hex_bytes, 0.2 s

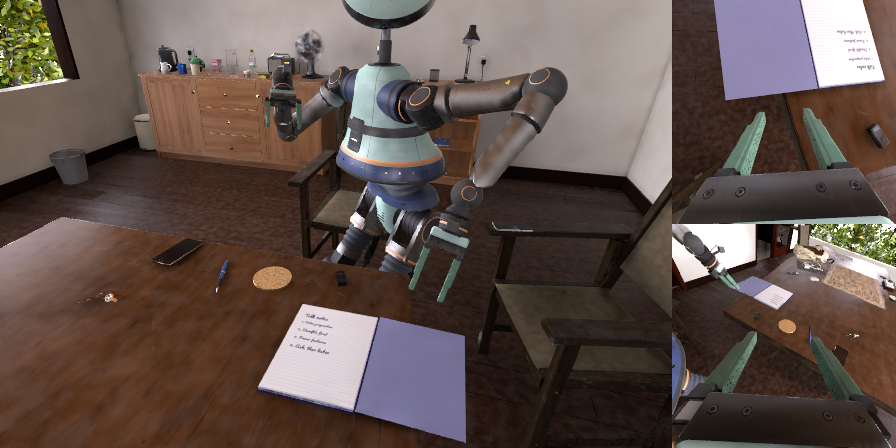R -156 295 1188, 10 45 -89, -98 -11 -16, 80. L 202 545 707, -37 83 -41, -91 -24 35, 55. Camera 608, 0 47 88, 100 0 0

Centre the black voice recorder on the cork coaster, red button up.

800800800800800800000777A687AC94883F752581
